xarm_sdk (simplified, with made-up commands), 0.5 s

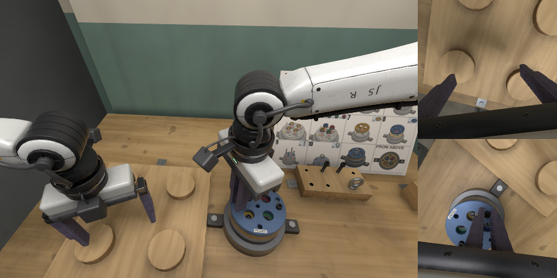R 376 -54 105, 0 0 -100, 89 46 0, 12. L 326 203 71, 0 0 -100, 38 -92 0, 128. Base. Camera 153 3 501, 73 3 -68, 3 -100 0
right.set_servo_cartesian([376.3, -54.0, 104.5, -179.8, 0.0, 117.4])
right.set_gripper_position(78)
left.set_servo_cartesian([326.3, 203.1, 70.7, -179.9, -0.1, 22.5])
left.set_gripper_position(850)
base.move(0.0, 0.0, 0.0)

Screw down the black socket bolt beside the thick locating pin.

right.set_servo_cartesian([376.3, -54.0, 104.7, -179.8, 0.0, 99.9])
right.set_gripper_position(178)
left.set_servo_cartesian([326.3, 203.2, 70.6, -180.0, -0.2, 22.5])
base.move(-0.1, 0.0, 0.0)
